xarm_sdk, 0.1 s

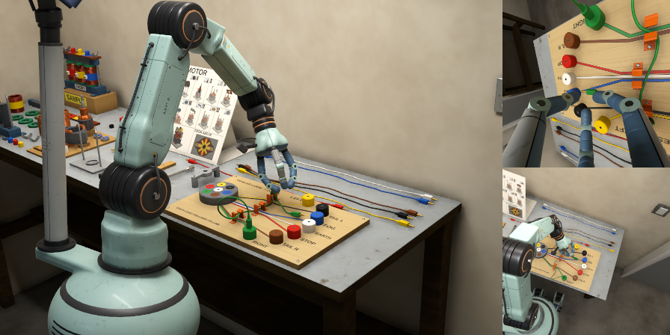R 341 -147 101, -27 -50 -82, 66 53 -54, 24, tips 0 -20 147, 17 10 147, -17 10 146. Base. Camera -943 -977 782, 75 54 -38, 57 -82 -5
arm.set_servo_cartesian([340.7, -146.8, 100.5, -146.7, 10.8, 135.6])
arm.set_gripper_position(142)
arm.move_thumb(0.0, -20.1, 146.7)
arm.move_index(16.9, 10.0, 146.5)
arm.move_middle(-17.2, 10.2, 146.5)
base.move(0.0, 0.0, 0.0)

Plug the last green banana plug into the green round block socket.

arm.set_servo_cartesian([343.7, -147.9, 96.9, -135.7, 5.7, 158.8])
arm.set_gripper_position(141)
arm.move_thumb(0.0, -20.2, 146.6)
arm.move_index(16.9, 10.1, 146.5)
arm.move_middle(-16.8, 10.0, 146.9)
